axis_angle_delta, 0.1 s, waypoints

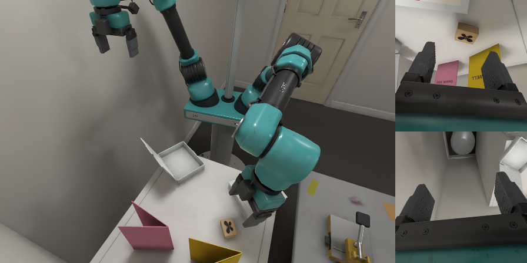R 528 -287 1311, 0 0 -100, 0 100 0, 94. L 798 174 1082, 16 -28 -95, 83 56 -2, 72. Camera 1049 134 1550, -69 -22 -69, -30 95 0

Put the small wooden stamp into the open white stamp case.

right position: 0.0 0.0 0.0; rotation: 0.72 0.70 0.04 0.1
left position: 2.1 -0.6 -2.0; rotation: -0.17 -0.27 -0.95 4.7
